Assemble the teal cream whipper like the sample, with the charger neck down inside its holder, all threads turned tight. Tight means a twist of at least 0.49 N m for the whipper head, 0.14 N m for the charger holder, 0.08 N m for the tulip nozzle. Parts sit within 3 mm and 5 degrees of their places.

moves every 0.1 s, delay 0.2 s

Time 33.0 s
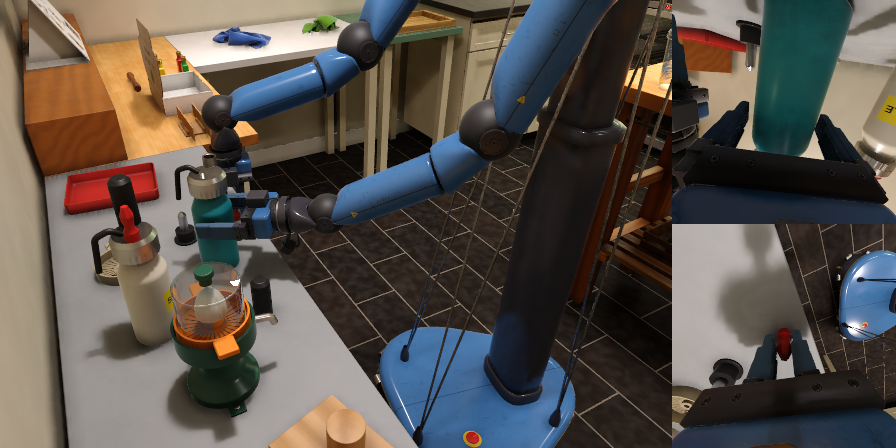C533 R443648500500600500597500524019e515563523 L437625460402509515484500401090e561575440

L500500500500500500490
L500501500500500500490
L500500500500500500490
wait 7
R499500500
hold
hold
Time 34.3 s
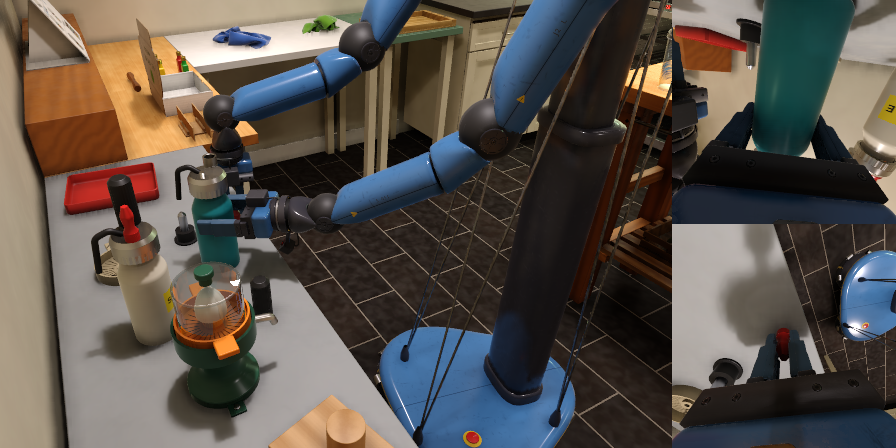C533 R443648500499600500597500524018e515564523 L438625460402509516484500401075e561575440

hold
R500497500
R500492500
R500484500500498500500
R500476500499496501500
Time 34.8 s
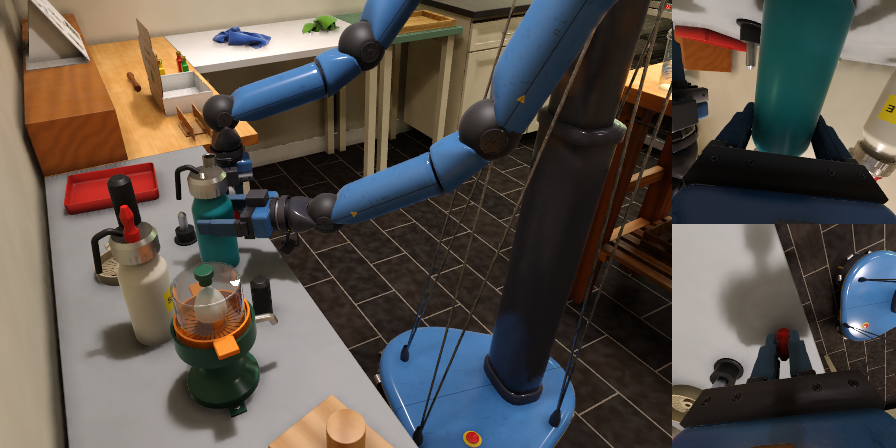C533 R443648500499600500597501524018e515564523 L438625460402509516484500401075e561575440

R499466498499491503500
R498458496499485506500
R498450493498479510500
R497445490498474513500
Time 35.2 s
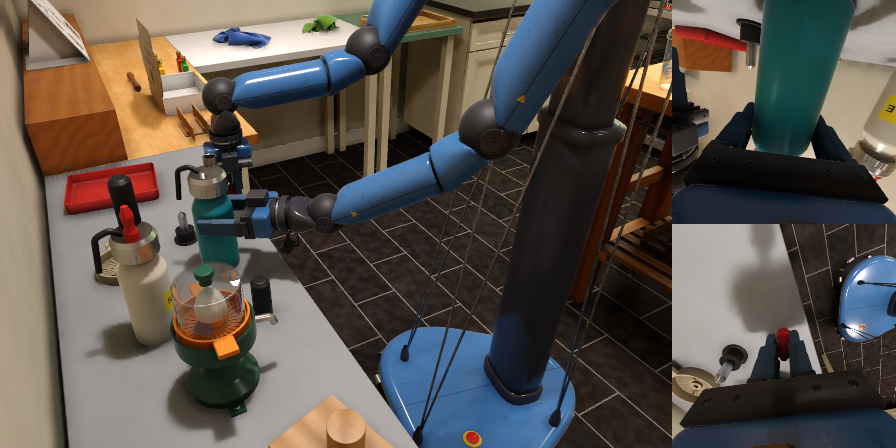C533 R442637499497600499595504531018e519567524 L438625460402509516484500401075e561575440

R496443486500471513500
R496444481502469512500
R497447476504468509500
R497449471505467506500
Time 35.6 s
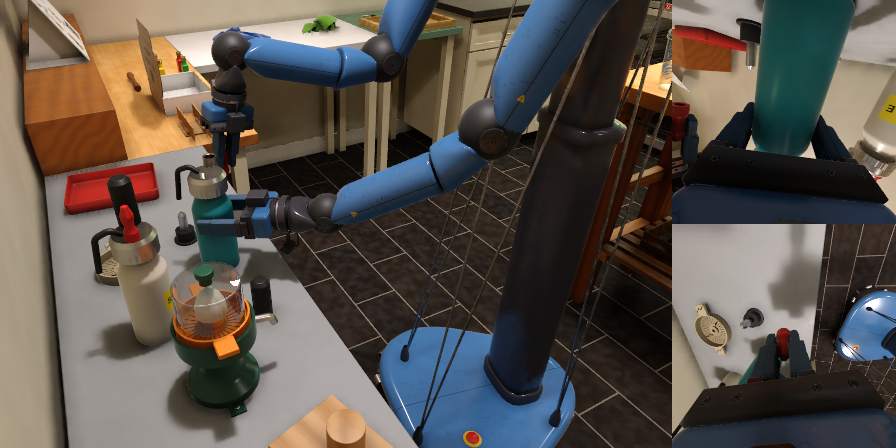C533 R441614495480598493575520563018e527571525 L438625460402509515484500401075e561575440

R498455464507466501500
R499462459509466496500
R499473454510465492500
R500484452510465490500
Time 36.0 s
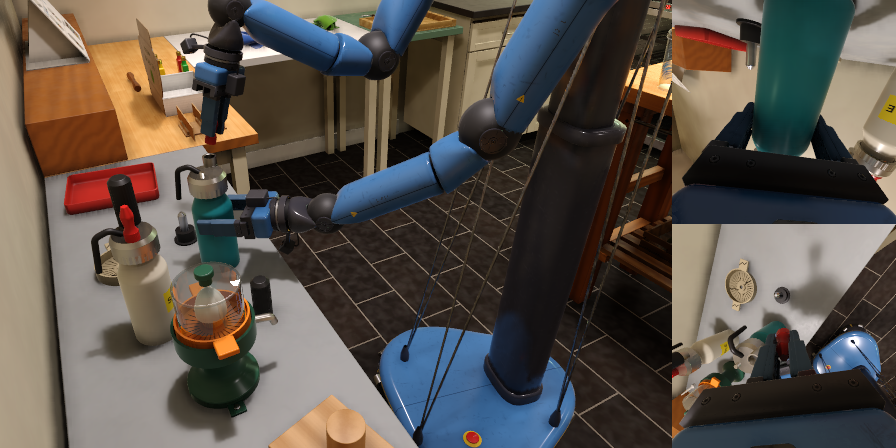C533 R440592483476596489533519592018e521566519 L437625460402509515485500401075e561575440

R501495455509468491500
R501503462507472492500
R500508474504480494500
R500508485501488497500
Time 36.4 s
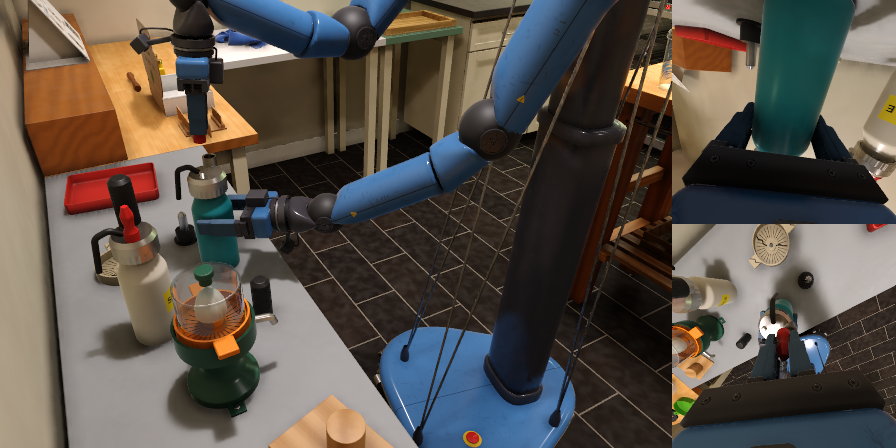C533 R440584462494600496484503599018e508551504 L437625460402509516484500401075e561575440

R500505494500495499500
hold
hold
hold
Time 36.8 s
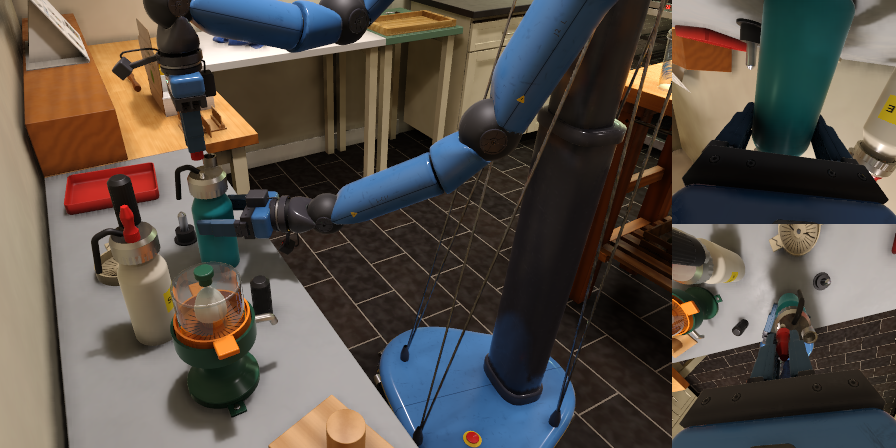C533 R440587454500600500463500593018e505543498 L437625460402509516484500401075e561575440

R501503500
R501506500
R502510499
R502512499
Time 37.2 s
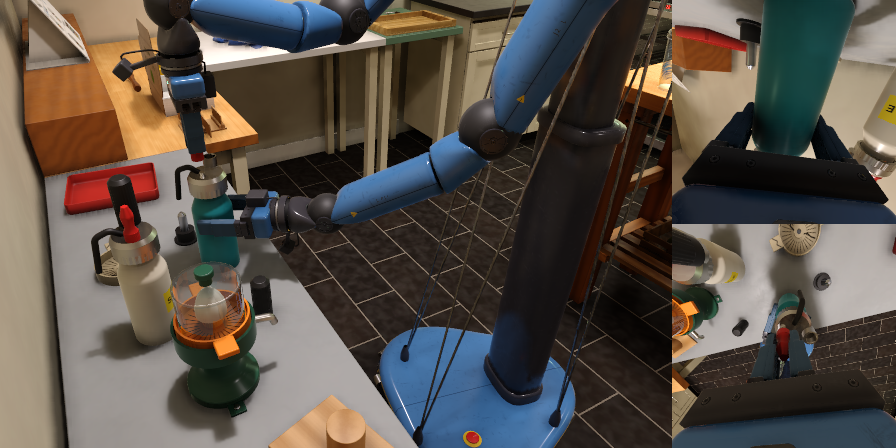C533 R440588454500600500464500593018e505544498 L437625460402509516484500401075e561575440

R502512500
R501509500
R500508500
R500507500
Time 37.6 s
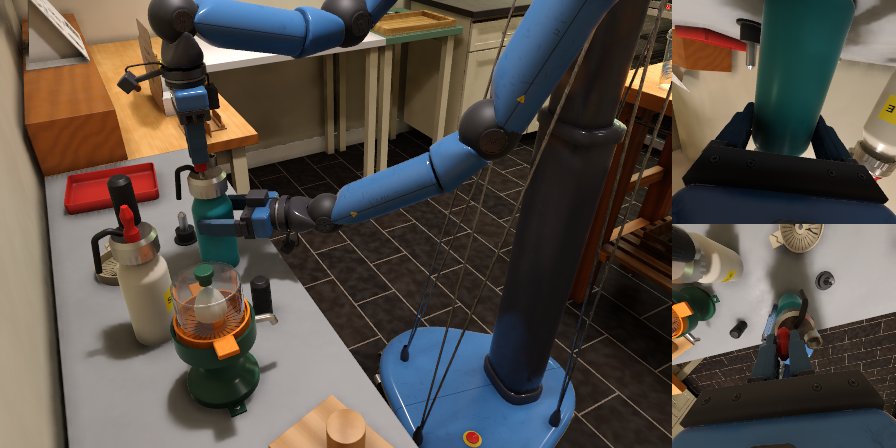C533 R440593454500600500464500593018e506545499 L437625460402509516484500401075e561575440

R501505501500499500500
R500503500
R500502500
hold
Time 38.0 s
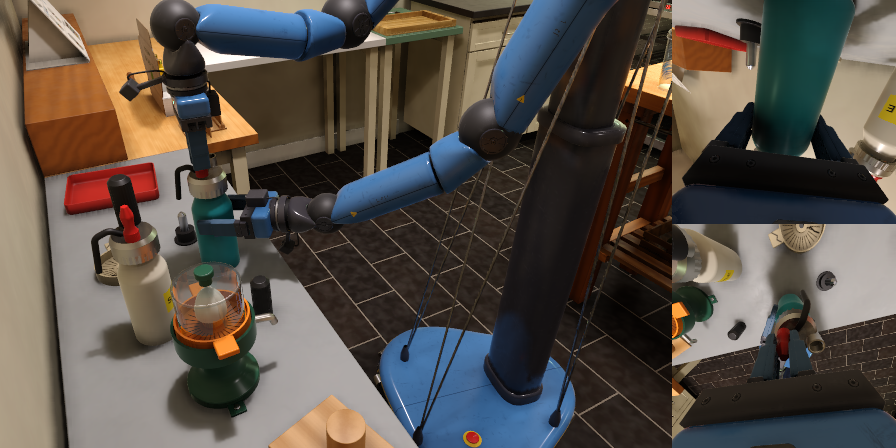C533 R441595454500600500463500593018e506545499 L437625460402509516484500401075e561575440

hold
R500502500500523500500
R500502501500546500500
R500503501500554500500
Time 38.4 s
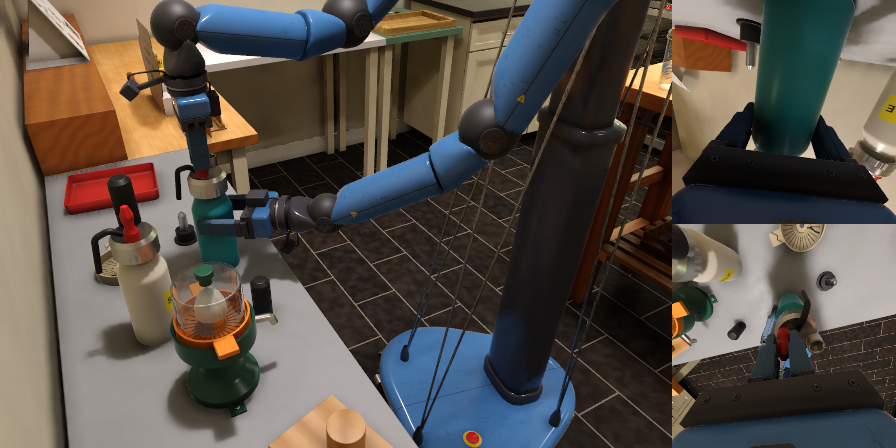C533 R441595454500600500467500594018e506545499 L437625460402509516484500401075e561575440

R500503501500555500500
R500503501500555500500
R500503501500555500500
R500503501500555500500
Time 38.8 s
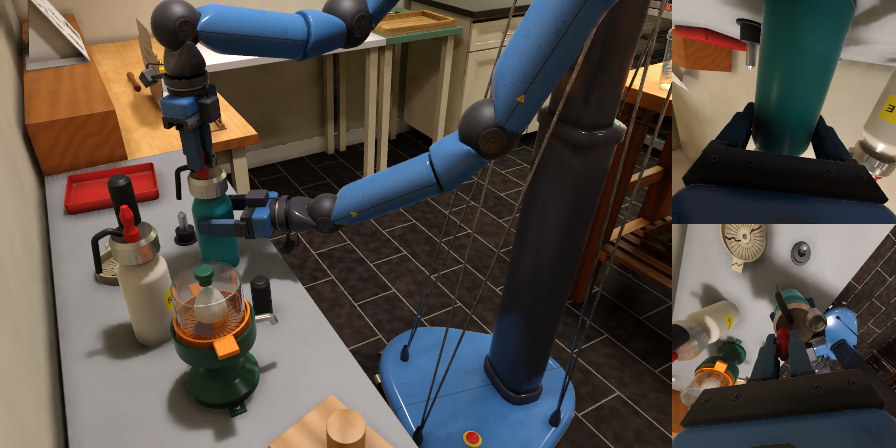C533 R441596454500600500546500589018e506545499 L438625460402508516484500401075e561575440

R500503501500554500500
R500502501500555500500
R500502501500555500500
R500502501500555500500
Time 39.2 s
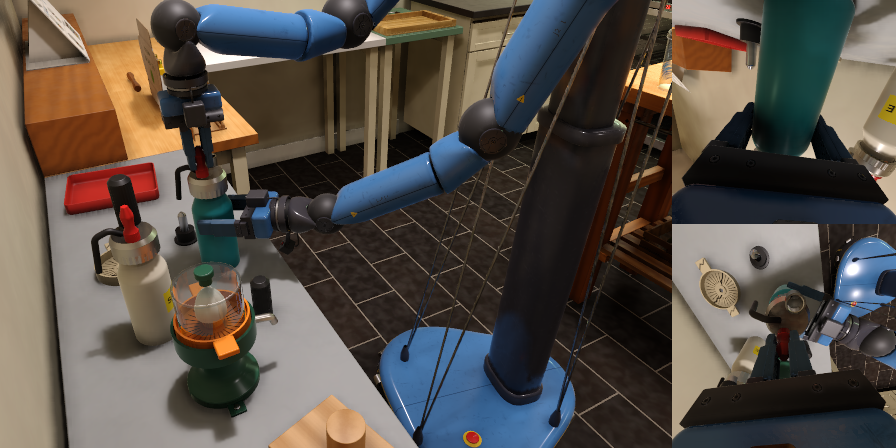C533 R441596454500600500596500527018e506545499 L438625460402508516484500401075e561575440

R500502501500555500500
R501502501500555500500
R501502501500555500500
R500502501500555500500
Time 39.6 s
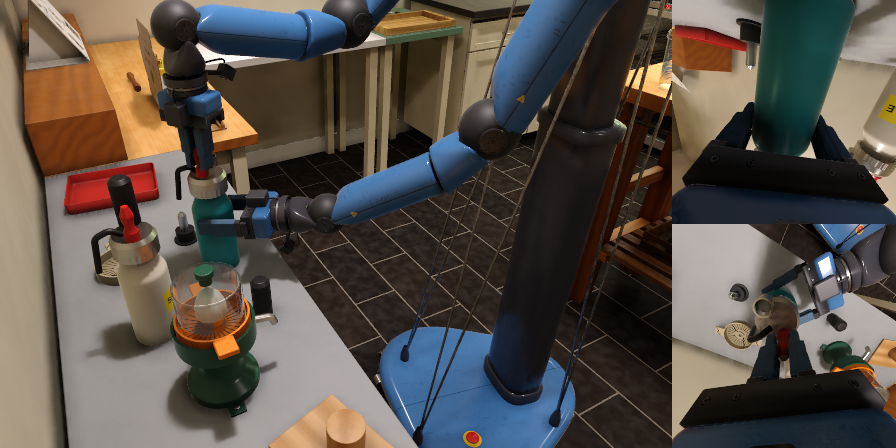C533 R441596454500600500585500448018e506545499 L438625460402508516484500401075e561575440

R500502501500555500500
R501502501500555500500
R501502501500555500500
R500502500500555500500
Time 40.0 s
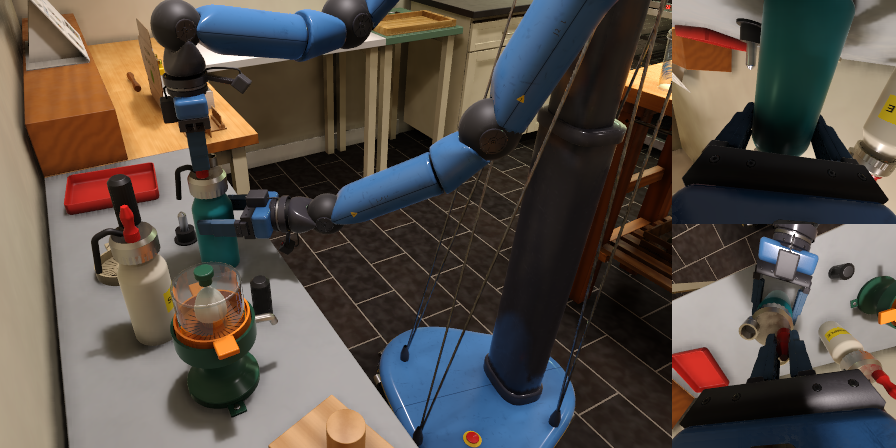C533 R441596454500600500519500402018e506545499 L438625460402508516484500401075e561575440

R500501500500555499500
R501501500500555500500
R501501500500555500500
R500501500500554500500
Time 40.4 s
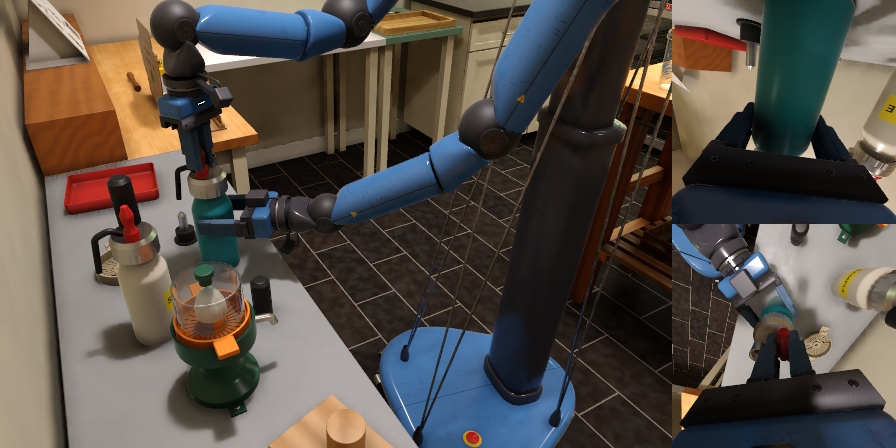C533 R440596454500600500441500420018e506545499 L438625460402509516484500401075e561575440

R500501500500554500500
R500501500500554500500
R500501500500555500500
R500501500500555500500
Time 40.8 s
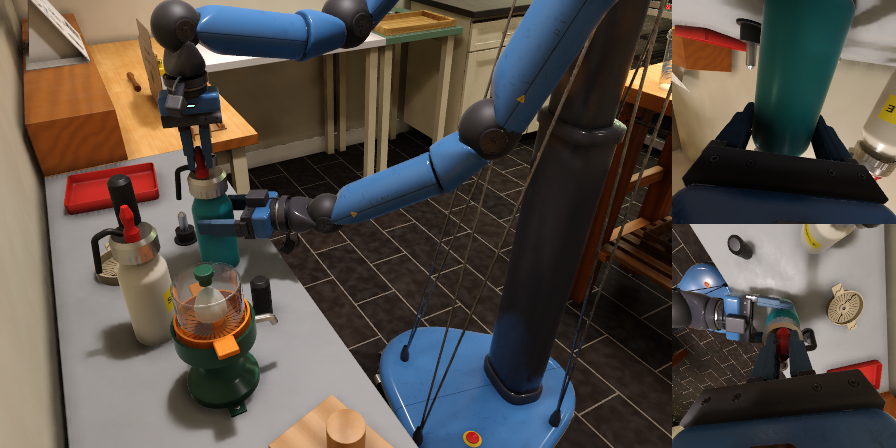C533 R441596454500600500401500489018e506545499 L438625460402509516484500401075e561575440

R500501500500551500511
R500501500500534500500
R500501500500517500500
hold
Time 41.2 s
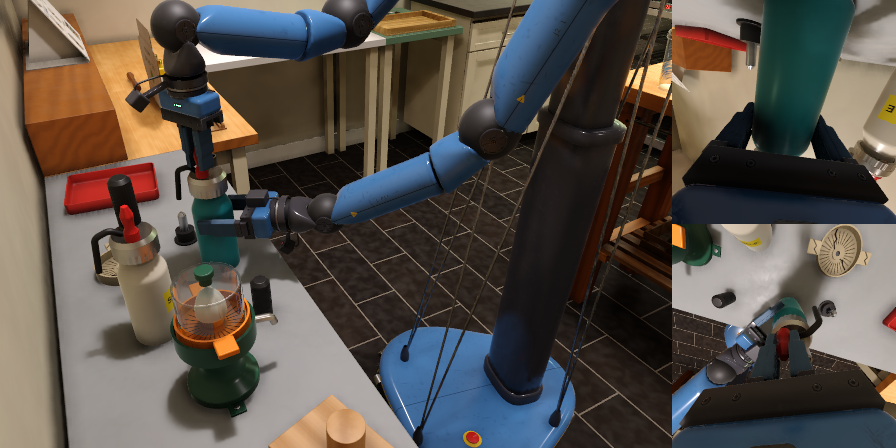C533 R441596454500600500421500561018e506545499 L438625460402509516484500401075e561575440

R500500500
hold
hold
hold
hold
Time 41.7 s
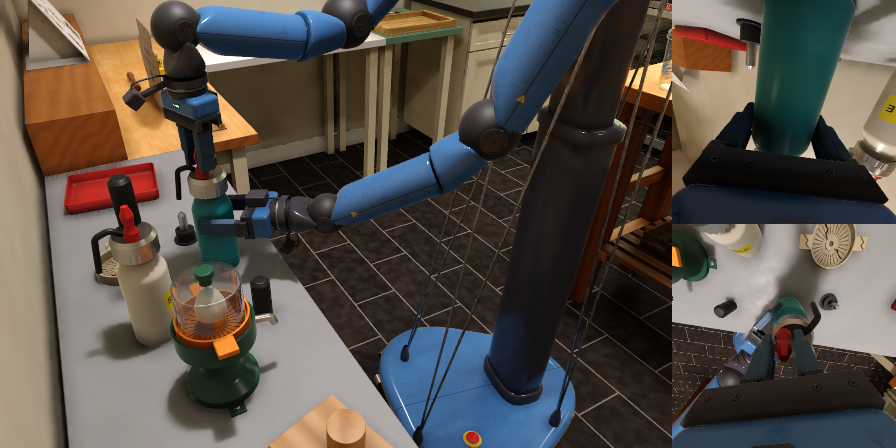C533 R441596454500600500427500568029e506545499 L438625460402509516484500401075e561575440

R500500500500478500500
R500500500500456500500
R500499500500448500500
R500499500500448500500
R500499500500448500500
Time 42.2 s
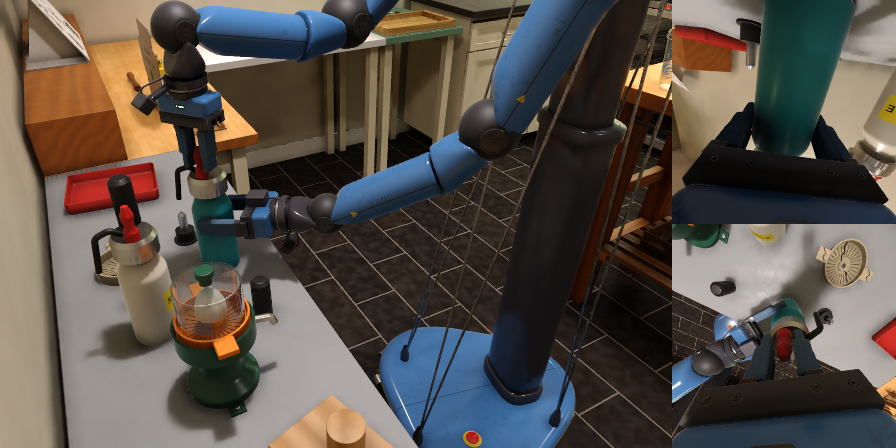C533 R441596454500600500405500532029e506545499 L438625460402509516484500401075e561575440

R500500500500447500500
R500500500500447500500
R500500501500448500500
R500500501500448500500
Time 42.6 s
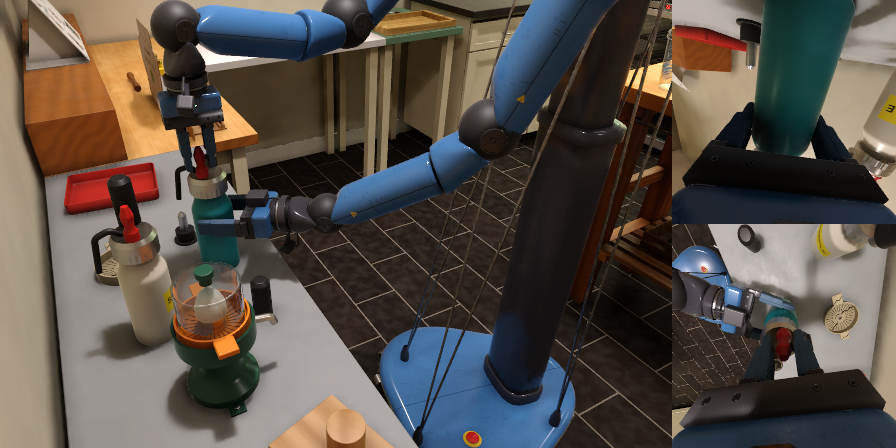C533 R440596454500600500412500453029e506545499 L438625460402509516484500401075e561575440

R500500500500448499500
R501499500500447499500
R500499500500447500500
R500500500500448500500
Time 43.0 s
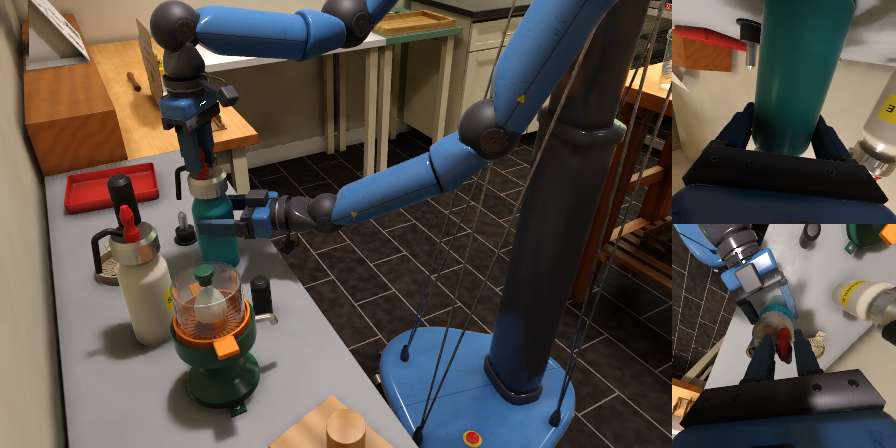C533 R440596454500600500471500404029e506545499 L438625460402509516484500401075e561575440

R500500500500448500500
R501500500500447500500
R501500500500447500500
R500499500500448500500
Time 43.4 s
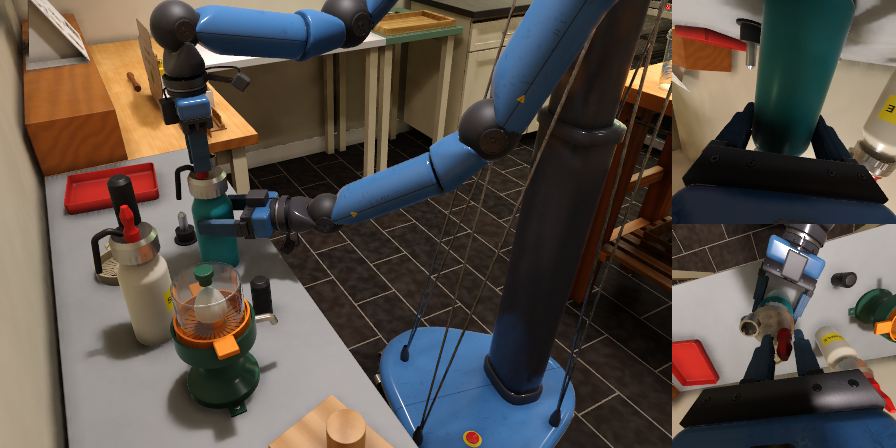C533 R440596454500600500549500413029e506545499 L438625460402509516484500401075e561575440

R500499500500448500500
R500500500500448500500
R500500500500447500500
R500500500500447500500
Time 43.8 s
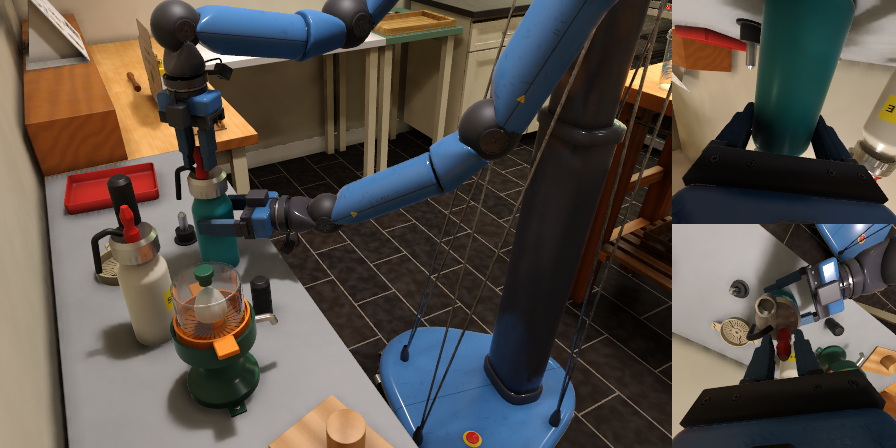C533 R441596454500600500597500474029e506545499 L437625460402509516484500401075e561575440

R500500500500451500500
R500500500500470500500
hold
hold
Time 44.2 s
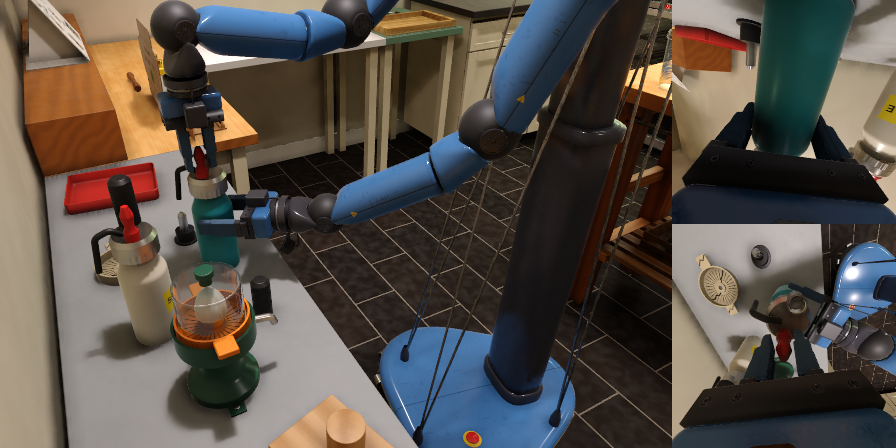C533 R441596454500600500589500546029e506545499 L438625460402509516484500401075e561575440

R500499501500500500471
hold
R500500500
hold
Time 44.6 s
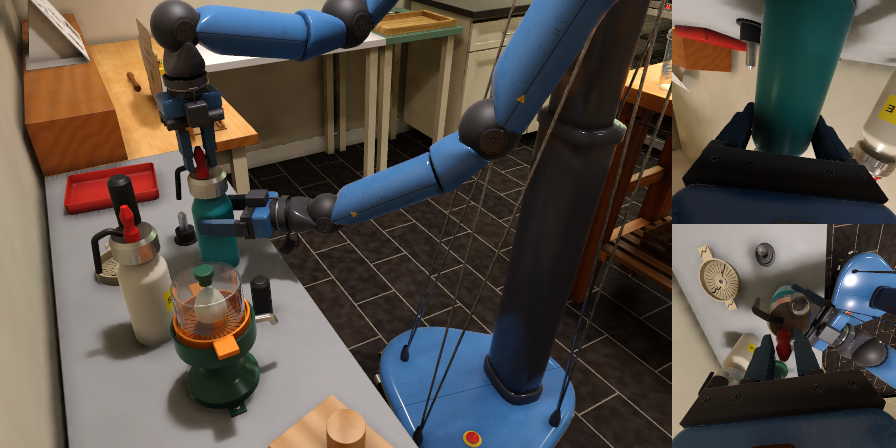C533 R440596454500600500587500549029e506545499 L438625460402509516484500401075e561575440

hold
hold
R501500500500504500500
R501500500500522500500
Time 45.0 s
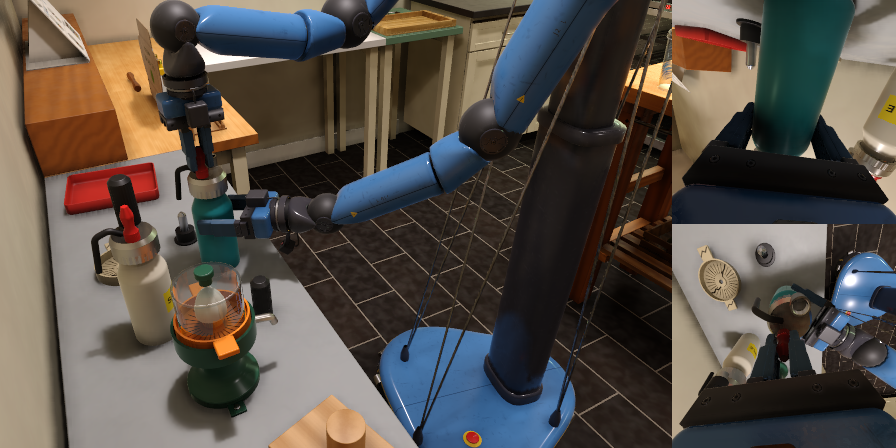C533 R440596454500600500587500549018e506545499 L438625460402509516484500401075e561575440

R500500500500541500500
R500500500500550500500
R500500500500552500500
R500500500500552501500
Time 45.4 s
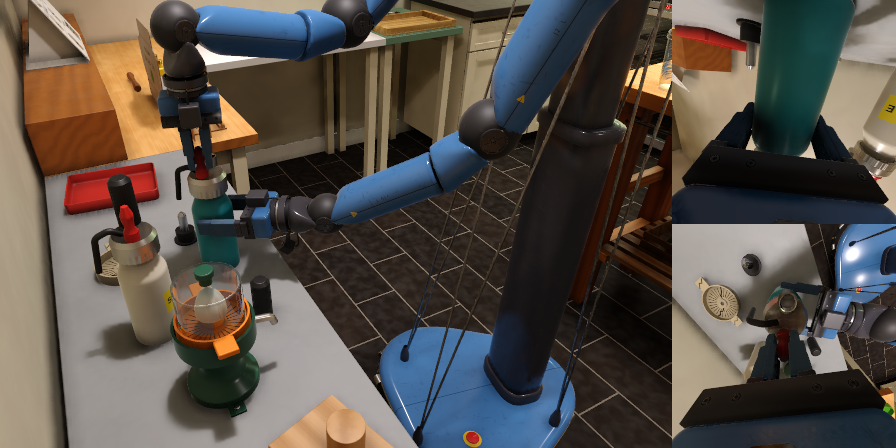C533 R440596454500600500600500509018e506545499 L438625460402509516484500401075e561575440

R500500500500552501500
R500500500500552500500
R500500500500551500500
R500500500500551500500
